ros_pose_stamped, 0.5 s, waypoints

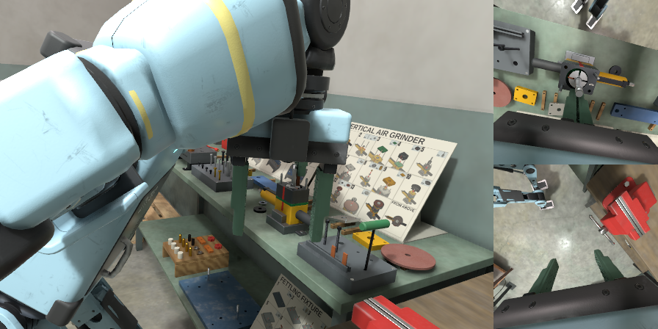R 344 -382 258, -1 -1 -100, 100 0 -1, 68. L 445 238 159, 0 0 -100, -50 87 0, 2. Base. Camera 314 -738 407, -2 97 -24, 100 3 7
right_pose: {position: {x: 0.3440, y: -0.3822, z: 0.2582}, orientation: {x: 0.708, y: 0.706, z: -0.004, w: 0.001}}
right_gripper: {position: 0.0683}
left_pose: {position: {x: 0.4450, y: 0.2380, z: 0.1587}, orientation: {x: 0.258, y: -0.966, z: 0.001, w: 0.002}}
left_gripper: {position: 0.0018}
base: {forward: 0.0000, left: 0.0000, turn_left: 0.000}

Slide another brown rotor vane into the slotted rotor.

left_pose: {position: {x: 0.4441, y: 0.2377, z: 0.1476}, orientation: {x: 0.258, y: -0.966, z: 0.001, w: 0.002}}
left_gripper: {position: 0.0000}
base: {forward: 0.0002, left: 0.0000, turn_left: 0.000}
